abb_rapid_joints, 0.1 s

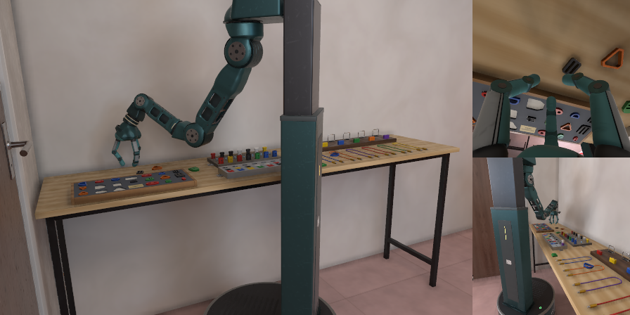R joints 8 28 94 23 -88 150, 571 -22 63, 1 1 -100, -87 -48 -1, 44, tips 0 -30 153, 26 15 153, -26 15 152. Torso joints 615. Base. Camera -294 1246 426, 30 -92 -24, -95 -31 -3
MoveAbsJ [7.6,28.0,94.1,22.8,-87.9,149.7], vmax, fine, tool0;
g_MoveTo 43.9;
Set_thumb [0.0,-30.4,152.6];
Set_index [26.0,15.0,152.7];
Set_middle [-26.3,15.2,152.2];
Set_torso [615.0];
Set_base [0.0,0.0,0.0];

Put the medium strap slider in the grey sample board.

MoveAbsJ [12.6,26.1,94.1,23.0,-86.5,148.3], vmax, fine, tool0;
g_MoveTo 44.4;
Set_thumb [0.0,-30.0,152.3];
Set_index [26.0,15.0,152.6];
Set_middle [-26.1,14.7,152.0];
